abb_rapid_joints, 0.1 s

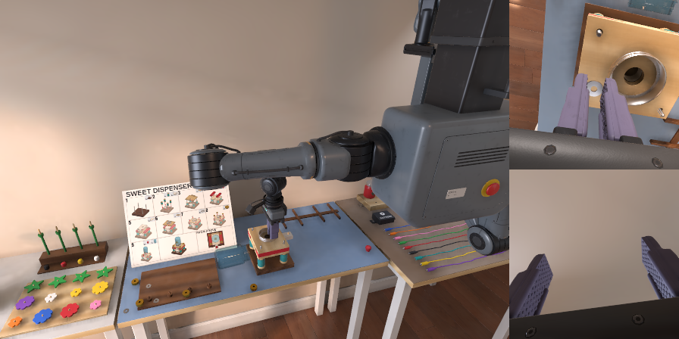R joints -10 6 1 138 -2 -20 -23, 513 -245 472, 95 6 31, 10 87 -49, 94. L joints 87 86 -110 136 -73 -17 52, 263 373 164, 0 0 -100, 100 8 0, 16. Torso joints 505. Base. Camera -555 608 845, 88 -19 -44, -22 -98 -2
T_ROB_R: MoveAbsJ [-9.9,5.9,1.0,138.2,-1.9,-20.3,-23.4], vmax, fine, tool0;
T_ROB_R: g_MoveTo 94.0;
T_ROB_L: MoveAbsJ [86.5,86.2,-110.1,136.1,-73.4,-17.2,51.8], vmax, fine, tool0;
T_ROB_L: g_MoveTo 16.3;
Set_torso [505.4];
Set_base [0.0,0.0,0.0];

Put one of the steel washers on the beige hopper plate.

T_ROB_R: MoveAbsJ [-9.9,5.9,1.1,138.2,-2.0,-20.3,-23.3], vmax, fine, tool0;
T_ROB_L: MoveAbsJ [85.5,79.6,-109.1,139.0,-74.7,-18.1,61.6], vmax, fine, tool0;
T_ROB_L: g_MoveTo 14.2;
Set_base [-0.1,0.0,0.0];
